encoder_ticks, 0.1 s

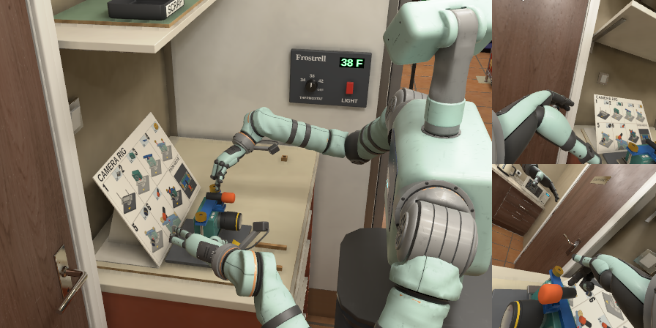R joints 17 46 -4 100 104 -75 -12, 474 -265 204, 15 31 -94, 64 69 33, 0, tips 41 74 76, 12 53 107, 5 37 62. L joints 11 31 -18 130 46 -52 83, 434 87 294, 26 -86 -45, -95 -16 -25, 81, tips 13 10 103, 18 -89 104, 3 -89 105. Torso joints 393. Base. Camera 166 956 952, 17 -86 -48, -98 -19 -1
2241,2567,2002,3186,3234,1198,1910,0,41,74,76,12,53,107,5,37,62,2175,2406,1846,3526,2569,1451,2988,81,13,10,103,18,-89,104,3,-89,105,393,0,0,2048

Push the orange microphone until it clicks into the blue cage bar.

2239,2561,2000,3180,3230,1202,1901,0,27,36,66,9,47,106,5,36,62,2175,2406,1846,3526,2569,1451,2988,81,13,10,103,18,-89,104,3,-89,105,393,0,0,2048
